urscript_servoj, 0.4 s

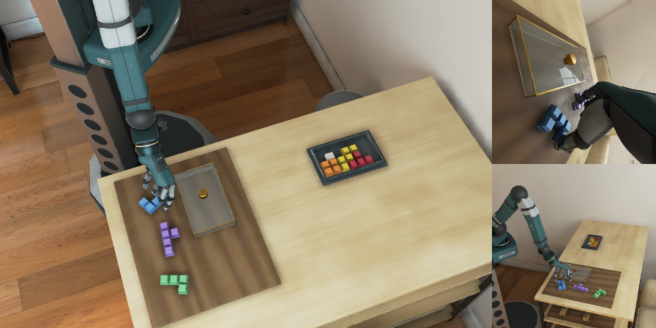R joints 58 33 133 -28 -39, 297 -402 49, -23 -35 -91, 88 -47 -4, 48, tips 15 4 124, 16 91 125, 7 43 74. Torso joints 618. Base. Camera 788 -967 1372, -19 48 -86, 94 34 -2
servoj([1.0181, 0.5828, 2.3170, -0.4807, -0.6868])
rq_move(127)
set_thumb([0.015, 0.004, 0.124])
set_index([0.016, 0.091, 0.125])
set_middle([0.007, 0.043, 0.074])
set_torso([0.618])
set_base([0.000, 0.000, 0.0000])

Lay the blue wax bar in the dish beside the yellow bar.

servoj([1.0625, 0.5690, 2.2543, -0.3028, -0.1921])
rq_move(123)
set_thumb([0.015, 0.003, 0.124])
set_index([0.016, 0.092, 0.125])
set_base([0.000, 0.000, -0.0001])
